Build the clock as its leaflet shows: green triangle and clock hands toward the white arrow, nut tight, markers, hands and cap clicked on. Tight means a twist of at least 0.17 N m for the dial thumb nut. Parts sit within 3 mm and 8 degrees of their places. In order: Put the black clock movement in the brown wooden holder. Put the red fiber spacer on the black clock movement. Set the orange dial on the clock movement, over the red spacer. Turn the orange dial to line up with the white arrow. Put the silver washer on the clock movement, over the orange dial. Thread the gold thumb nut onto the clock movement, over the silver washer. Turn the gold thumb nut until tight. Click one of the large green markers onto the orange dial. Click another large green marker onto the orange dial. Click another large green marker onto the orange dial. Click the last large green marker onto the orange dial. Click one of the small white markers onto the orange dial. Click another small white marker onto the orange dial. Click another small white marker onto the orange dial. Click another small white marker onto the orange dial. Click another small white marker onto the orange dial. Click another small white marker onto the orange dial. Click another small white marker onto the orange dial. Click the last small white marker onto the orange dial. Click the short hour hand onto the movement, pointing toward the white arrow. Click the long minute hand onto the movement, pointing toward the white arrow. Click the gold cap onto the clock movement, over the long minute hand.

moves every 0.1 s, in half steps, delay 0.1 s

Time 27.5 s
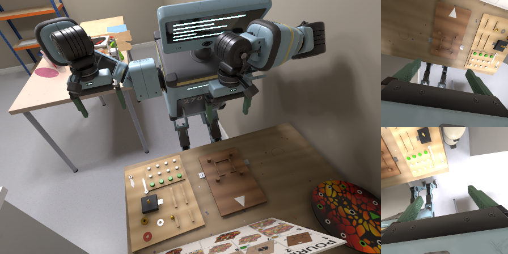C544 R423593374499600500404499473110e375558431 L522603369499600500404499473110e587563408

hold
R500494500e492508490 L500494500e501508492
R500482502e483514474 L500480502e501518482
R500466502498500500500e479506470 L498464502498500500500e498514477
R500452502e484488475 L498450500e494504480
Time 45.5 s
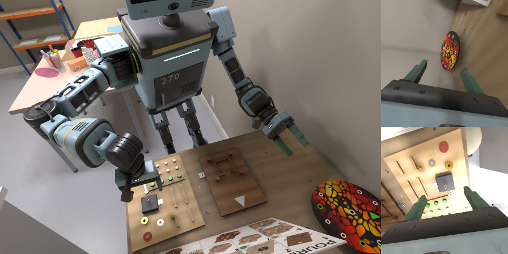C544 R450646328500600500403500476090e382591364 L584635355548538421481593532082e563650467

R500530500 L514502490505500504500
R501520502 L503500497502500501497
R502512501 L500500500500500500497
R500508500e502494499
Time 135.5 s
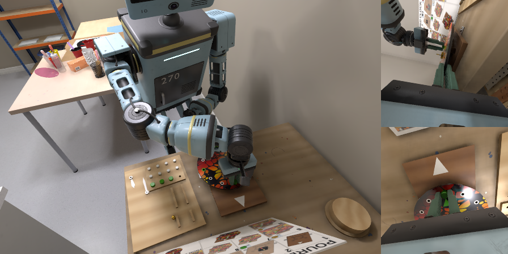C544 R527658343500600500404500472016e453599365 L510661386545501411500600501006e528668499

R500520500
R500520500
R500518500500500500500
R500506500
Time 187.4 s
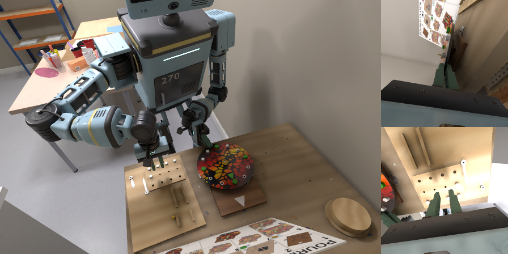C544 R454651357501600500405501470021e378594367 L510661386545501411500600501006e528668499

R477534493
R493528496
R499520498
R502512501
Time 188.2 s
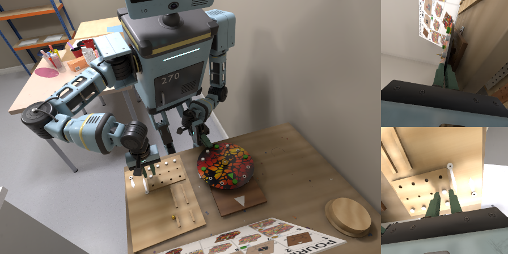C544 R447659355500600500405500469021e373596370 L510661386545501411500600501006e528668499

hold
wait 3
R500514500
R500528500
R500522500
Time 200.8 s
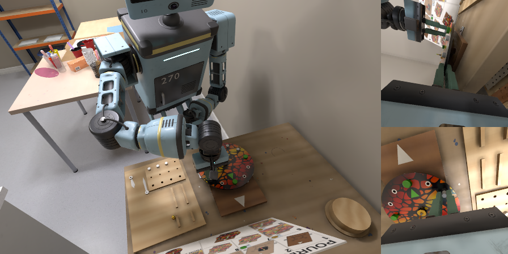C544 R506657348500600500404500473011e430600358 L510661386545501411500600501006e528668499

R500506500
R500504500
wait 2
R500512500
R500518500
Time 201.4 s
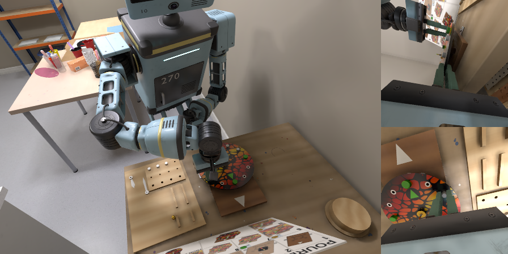C544 R506657348500600500404500473011e430600358 L510661386545501411500600501006e528668499

R500520500
R500518500
R500506500
R500496500
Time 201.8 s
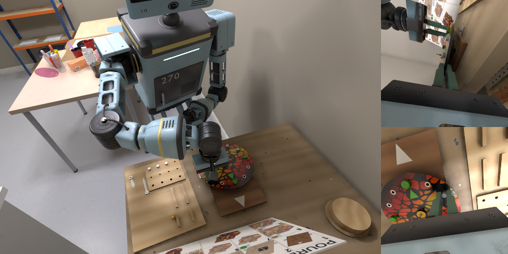C544 R506658348500600499404500473011e430600359 L510661386545501411500600501006e528668499

R500494500
hold
hold
hold
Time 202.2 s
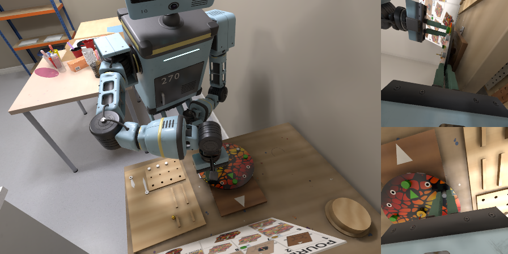C544 R506657348500600500404500473011e430600358 L510661386545501411500600500006e528668499

hold
R500502500
R500504500500500500510
R500504500
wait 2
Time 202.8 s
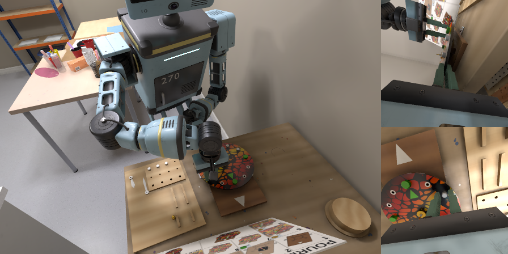C544 R506657348500600499404500473021e430600358 L510661386545501411500600501006e528668499

R500500500
R500488500
R496474501
R476468511
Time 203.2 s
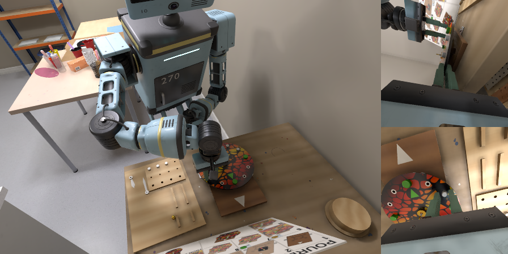C544 R506656348500600500404500473021e430600358 L510661386545501411500600501006e528668499

R449470524500498500500
R417482540
R392494553502498501500
R380502560502498501500
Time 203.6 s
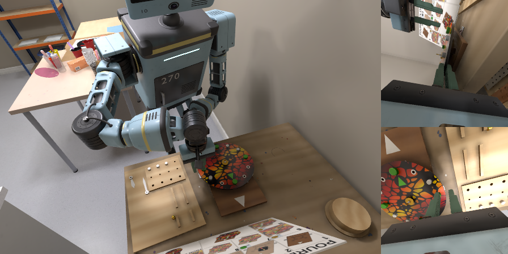C544 R492651355501600499404500472021e418597357 L510661386545501410500600501006e528668499

R380502560502496501500
R389506556
R406512549502498501500
R438526531
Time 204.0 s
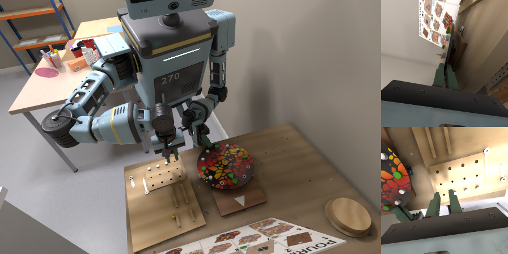C544 R468651367501600499405501469021e393597361 L510661386545501410500600501006e528668499

R470536516
R490532505
R498522501
R500514500
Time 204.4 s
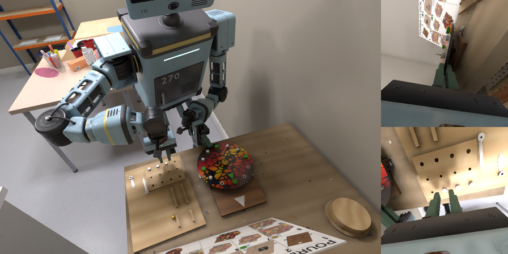C544 R462658370501600500405501469021e385599364 L510661386545501410500600501006e528668499

hold
R501502498
hold
hold
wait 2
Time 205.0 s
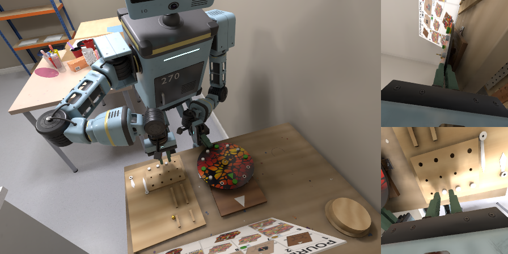C544 R462659370501600500405501469021e385600364 L510661386545501410500600501006e528668499

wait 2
R500516500e502500499
R500530500
R500522500
R500508500499498502478
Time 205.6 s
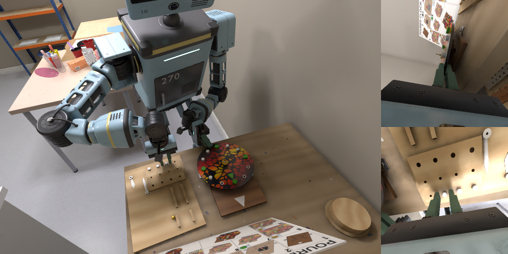C544 R461663370500600500405500469021e385600364 L510661386545501410500600501006e528668499

hold
R500500500500500500500
hold
R500498500
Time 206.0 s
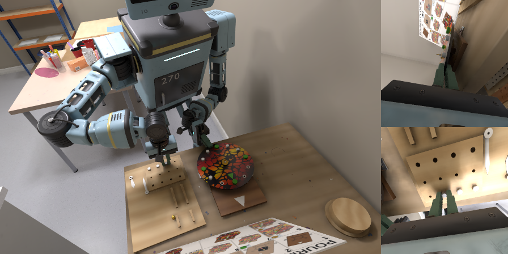C544 R461663370500600500405500469011e385601364 L510661386545501411500600501006e528668499

R500486500
R500472500
R502450499
R511436499
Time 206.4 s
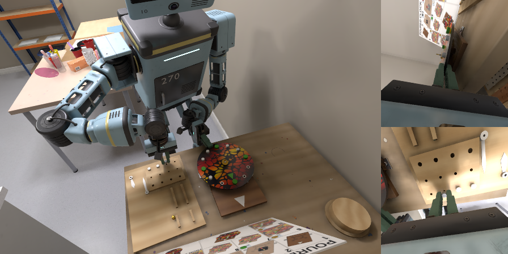C544 R461659370500600500405500469011e385600364 L510661386545501411500600501006e528668499

R542442494
R579458488
R609478485500502500500
R625492481e624498477
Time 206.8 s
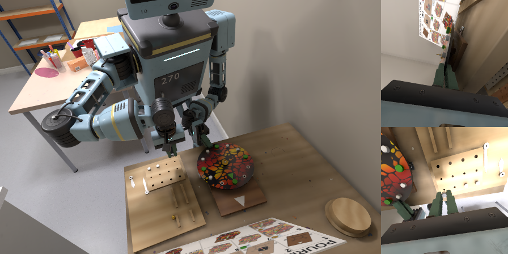C544 R473647368500600500405500469011e394596360 L510661386545501411500600501006e528668499

R631500481500502500500
R634500480498502499500
R633504482498502499500
R634502480
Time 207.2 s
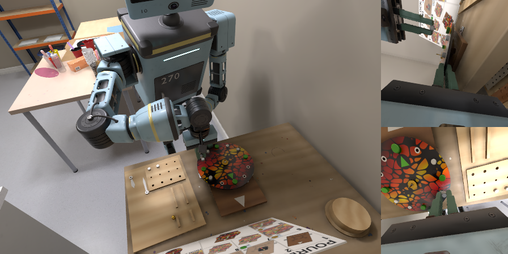C544 R502647364499600500404499471011e422596357 L510661386545501411500600501006e528668499

R634502480499502498500
R632502479
R618506482
R601510485496502499500
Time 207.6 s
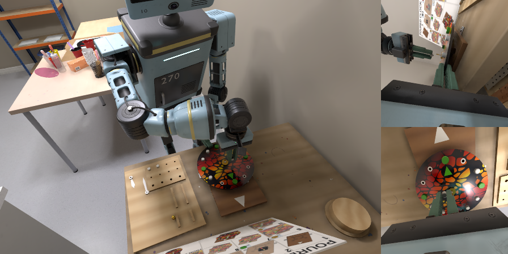C544 R530647361500600501404500472011e450595364 L510661386545501411500600501006e528668499

R569524487
R536536492
R510536495
R501524496
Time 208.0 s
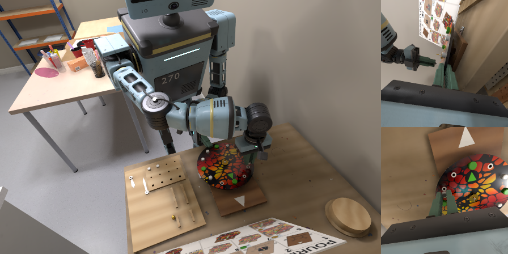C544 R542653359500600500404500473011e467596373 L510661386545501410500600501006e528668499

R501514498
R500510500
hold
hold
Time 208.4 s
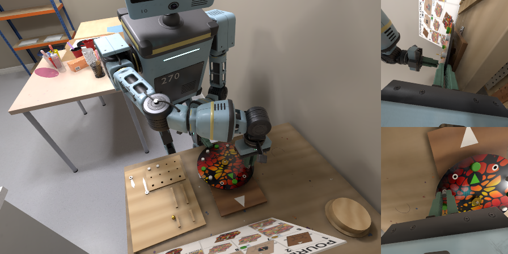C544 R542656359500600499404500473011e467597374 L510661386545501411500600501006e528668499

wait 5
R501504498
R501506498
R501508498
R501508498
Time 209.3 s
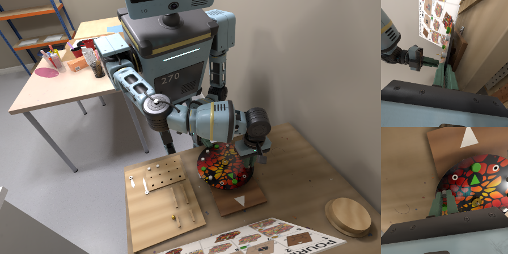C544 R542656359500600499404500473011e467598374 L510661386545501411500600501006e528668499

R500508500
R500508500
hold
hold
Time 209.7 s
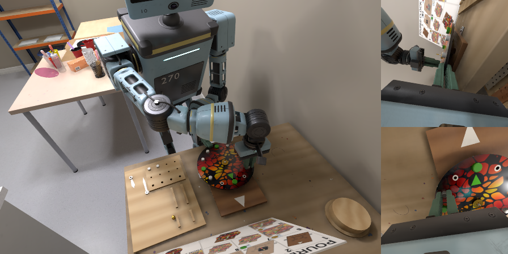C544 R542658359500600499404500473011e467598374 L510661386545501411500600501006e528668499

R500512500
R500520500
R500520500
hold
R500508500
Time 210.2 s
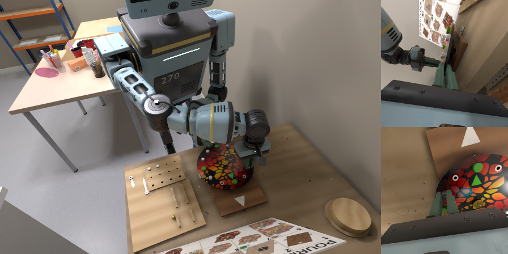C544 R542658359500600499404500473011e467599374 L510661386545501411500600501006e528668499

R500498500
R500496500
hold
hold
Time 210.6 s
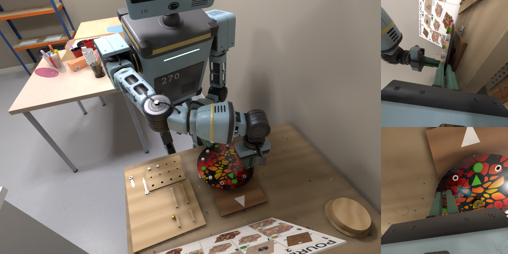C544 R542658359500600499404500473011e467599374 L510661386545501411500600501006e528668499

hold
R500500500
R501504498502500501510
hold
hold
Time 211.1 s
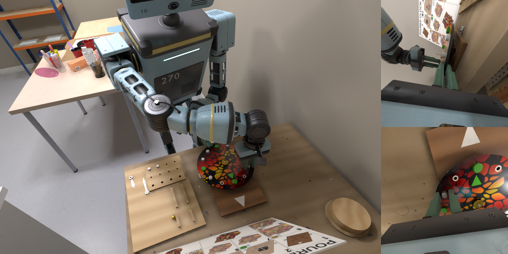C544 R542658358500600500404500473021e467599374 L510661386545501411500600501006e528668499

hold
R499500502
R500488500
R496474499
R479460502
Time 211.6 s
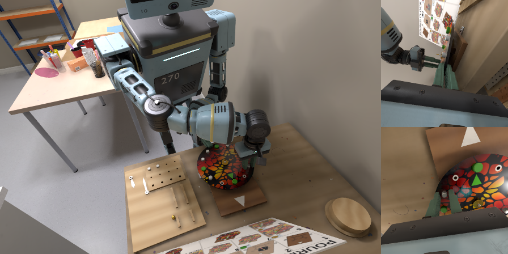C544 R542657359500600500404500473021e467598374 L510661386545501411500600501006e528668499

R453458504
R421474505500498500500
R397492508
R378500511
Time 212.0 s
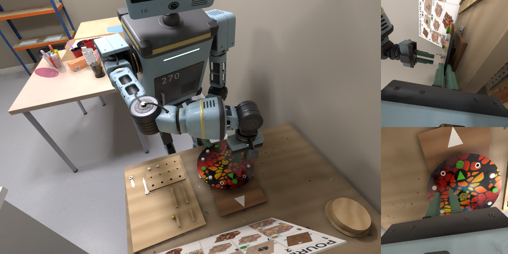C544 R533649359500600499404500472021e456595366 L510661386545501410500600501006e528668499

R369502512502498501500
R366502514
R364502513
R364500513502498501500
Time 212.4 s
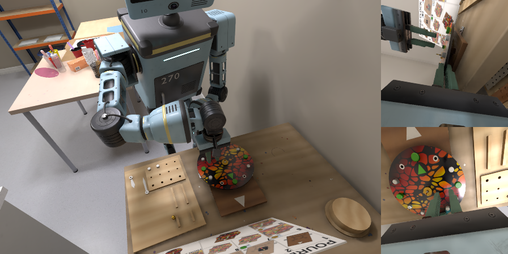C544 R505649362501600499404500471021e428597358 L510661386545501410500600501006e528668499

R364502513
R364502513501498502500
R366502514501498502500
R379508511
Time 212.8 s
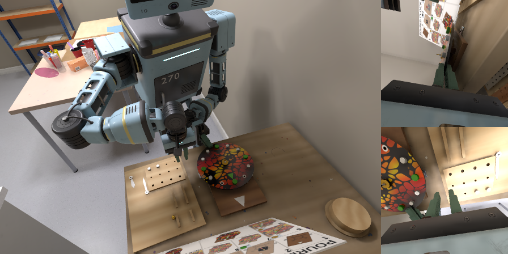C544 R476649365501600499405500470021e399597359 L510661386545501410500600501006e528668499

R397518510502498501500
R429532506
R465542504
R489536501
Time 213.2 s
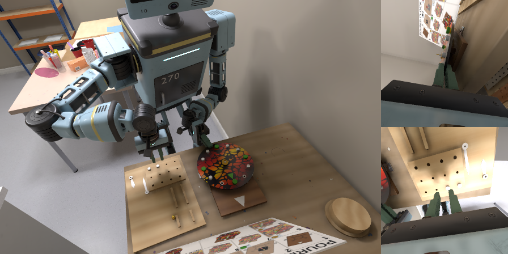C544 R454653367501600499405501468021e377596367 L510661386545501410500600501006e528668499

R498524499
R501514498
R500508500
R500504500
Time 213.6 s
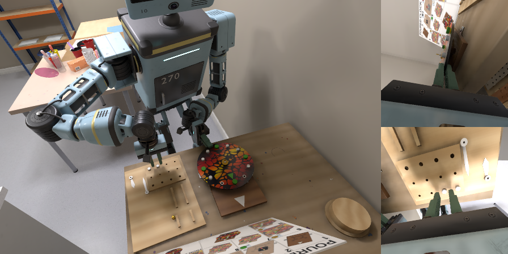C544 R453659367500600500405500468021e376598368 L510661386545501410500600501006e528668499

hold
hold
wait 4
R500516500
R500528500
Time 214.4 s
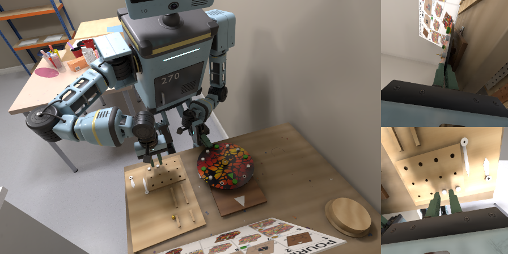C544 R453659367500600500405500468021e376598368 L510661386545501410500600501006e528668499

R502522501
R502508501500500500478
hold
hold
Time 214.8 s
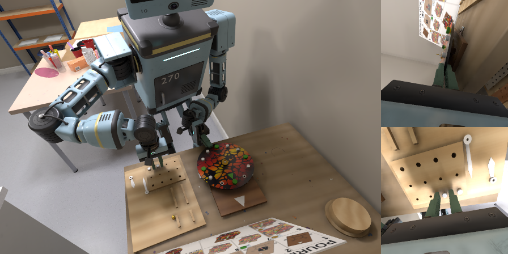C544 R453663367500600500405500468016e377599368 L510661386545501410500600501006e528668499

hold
R500498500e501492498
R500486500
R502472499
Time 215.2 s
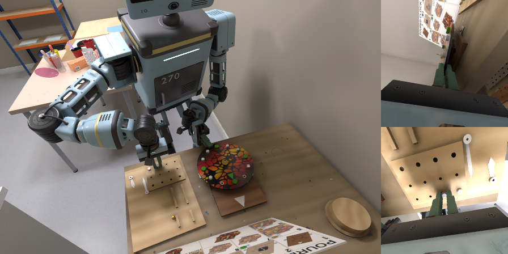C544 R453663367500600500405500468011e377599368 L510661386545501411500600501006e528668499

R512454493
R532442485
R571458471
R606484459500502500500
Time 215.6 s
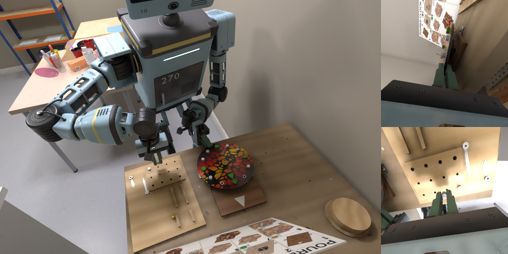C544 R456654366501600499405500469011e379596366 L510661386545501411500600501006e528668499

R626498450499504502500
R631500448e631502469
R630500450498502499500
R628500449
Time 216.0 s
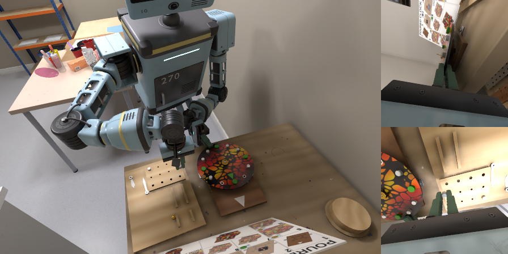C544 R481652356499600500405499470011e405597358 L510661386545501411500600501006e528668499

R626500448499502498500
R617502452
R588508464498502499500
R555516477
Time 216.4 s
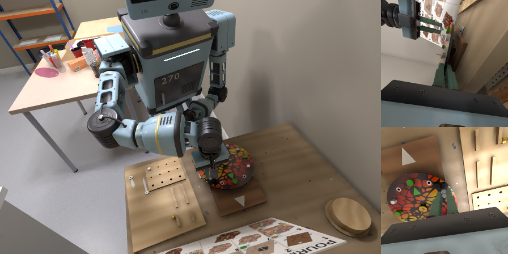C544 R508652346500600501404500472011e433597358 L510661386545501411500600501006e528668499

R527520487
R508518494
R501512498
hold
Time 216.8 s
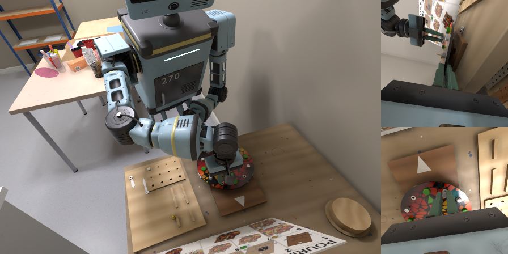C544 R516655343500600500404500472011e441598361 L510661386545501411500600501006e528668499

R498504499
hold
hold
hold
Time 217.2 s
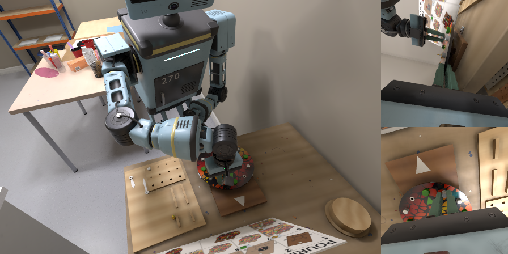C544 R516656343500600500404500472011e441599361 L510661386545501411500600501006e528668499

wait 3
R502500499
R502502499
R501504498
R500508500
R500508500
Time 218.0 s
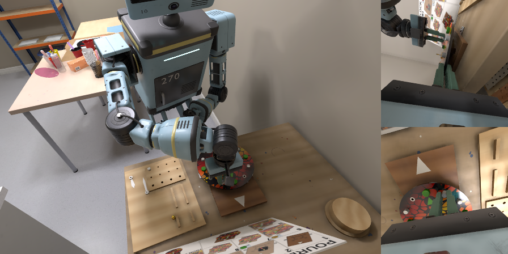C544 R516656342500600500404500472011e441599361 L510661386545501411500600501006e528668499

R500508500
R500506500
hold
hold
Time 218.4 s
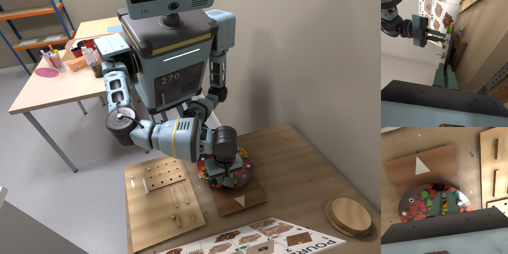C544 R516657342500600500404500472011e441599361 L510661386545501411500600501006e528668499

R501512498
R501518498
R501520498
R500518500
R501506498
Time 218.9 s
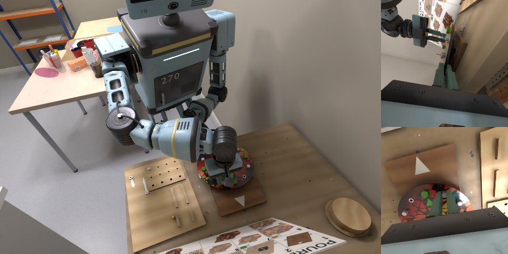C544 R516658343500600500404500472011e442600361 L510661386545501411500600501006e528668499

R501496498
R501494498
hold
hold
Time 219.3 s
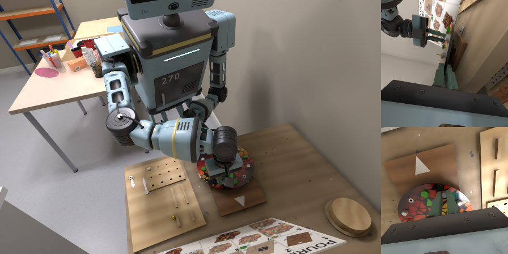C544 R516657343500600500404500472011e441599361 L510661386545501411500600501006e528668499

hold
hold
R500502500
R500506500498500499510
hold
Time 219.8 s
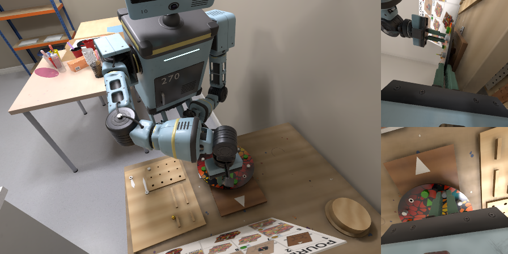C544 R516657342500600500404500472012e441599361 L510661386545501411500600501006e528668499

hold
hold
R500498500
R500488500
R498474501
